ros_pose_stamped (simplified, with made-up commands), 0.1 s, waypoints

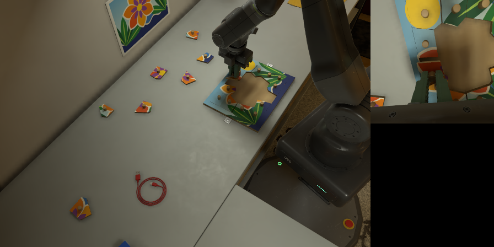R 63 -426 64, 0 0 -100, -17 99 0, 11. Base. Camera 653 114 937, -30 -47 -83, -77 63 -8
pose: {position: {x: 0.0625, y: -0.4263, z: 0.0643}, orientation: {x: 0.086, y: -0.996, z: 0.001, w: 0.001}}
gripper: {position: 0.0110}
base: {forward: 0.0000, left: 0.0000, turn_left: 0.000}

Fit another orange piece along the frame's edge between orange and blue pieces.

pose: {position: {x: 0.0664, y: -0.4266, z: 0.0439}, orientation: {x: 0.070, y: -0.998, z: 0.000, w: 0.002}}
gripper: {position: 0.0000}
base: {forward: 0.0006, left: 0.0000, turn_left: 0.001}
